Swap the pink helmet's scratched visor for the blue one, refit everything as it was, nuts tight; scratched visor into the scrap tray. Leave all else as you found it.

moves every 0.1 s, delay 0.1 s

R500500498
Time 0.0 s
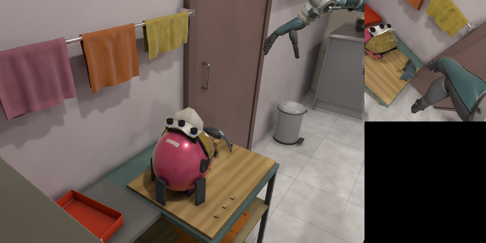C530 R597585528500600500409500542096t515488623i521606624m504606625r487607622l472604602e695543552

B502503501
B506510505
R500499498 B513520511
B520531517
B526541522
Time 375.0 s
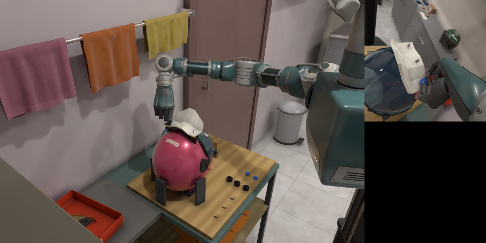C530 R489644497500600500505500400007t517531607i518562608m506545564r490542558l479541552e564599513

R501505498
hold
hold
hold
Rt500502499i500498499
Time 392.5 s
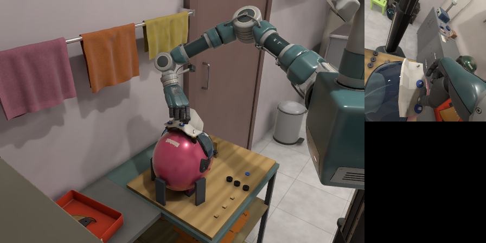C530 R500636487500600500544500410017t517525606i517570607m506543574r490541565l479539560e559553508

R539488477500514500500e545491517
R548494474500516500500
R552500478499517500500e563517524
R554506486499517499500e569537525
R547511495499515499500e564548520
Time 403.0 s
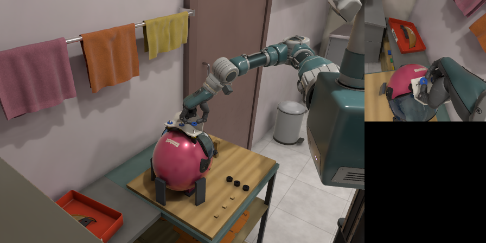C530 R512636480500600500401500484007t518531606i518562607m506544565r490542558l478541553e608580523

hold
R501500497
hold
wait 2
R501506500
R500513502
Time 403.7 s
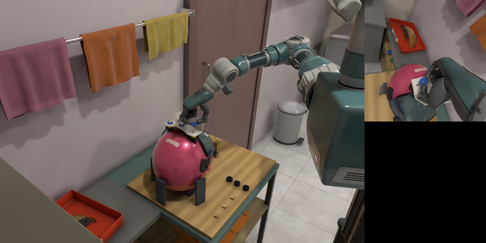C530 R512636479500600500401500484007t518531606i518562607m506544565r490542558l478541553e608580523

R500516502
R500513501500500500500
R501510499
R500507498
R500504498
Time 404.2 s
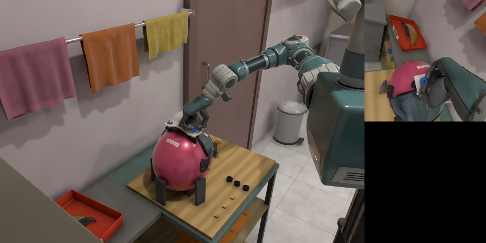C530 R512643480500600500401500484007t518531606i518562607m506544565r490542558l478541553e608580523

Rt499503499i501495499r499501499
hold
hold
R501502498
R501504498
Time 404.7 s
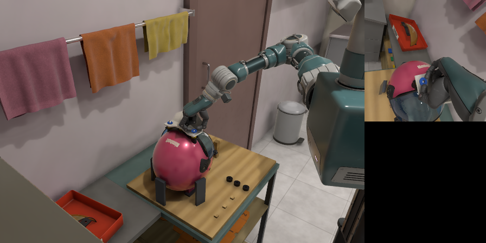C530 R512644480500600500401500484007t517531607i519562608m506544565r490542557l478542552e607579523

R500506498
R500505498
hold
R501501499
hold
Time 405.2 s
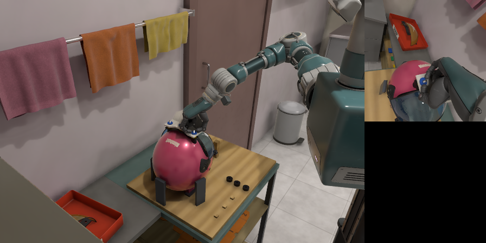C530 R512646480500600500401500484007t517531607i519561608m506544565r490542557l478542552e606577523

hold
hold
Rt500503499i500497498
Rt500501500i500499500
Rt500499500i500501500
Rt500498500
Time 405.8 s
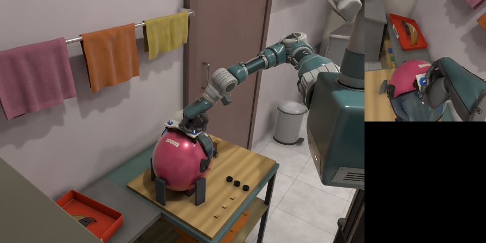C530 R512646480500600500401500484007t517531607i518562608m506544565r490542557l478542552e607577523

Rt500497500i500503500
Rt500497500i500503500
Rt499495500i499507500m500500502r500499501l500499501
Rt500496500i499508500m500499505r500500502l501498503
Ri498507500m500499507r500498506l500499502
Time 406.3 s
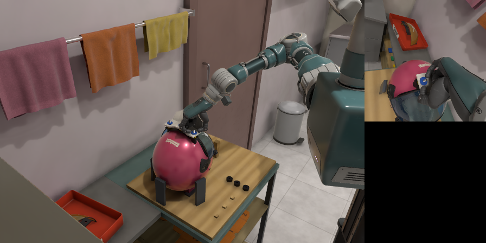C530 R512646480500600500401500484015t516526607i518567608m506544566r490542558l478541553e607578523

Rm500500506l500500502
Rm500500504r500500504l500500502
Ri499502501r500500502
R500499498m500500501r500500502l501500502
R500494498m500500501r500500502
R500488498i499501501l500500502
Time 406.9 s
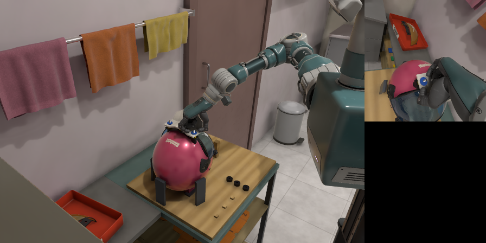C530 R512646480500600500401500484018t517524607i517571607m506543573r490540564l478540557e607578523

R500476498i499500501
R501466498i500498500
R501460498l501499501
R501461498i500498499
R501470498
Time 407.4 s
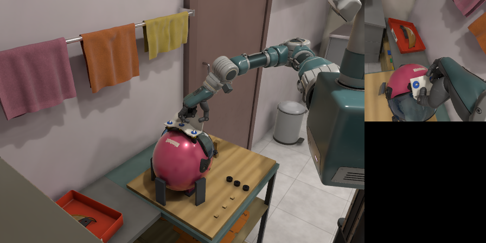C530 R512633480500600500401500485018t517524607i517570608m506543574r490541566l478540559e609582523

R501481498
R501491498
R500496499
hold
hold
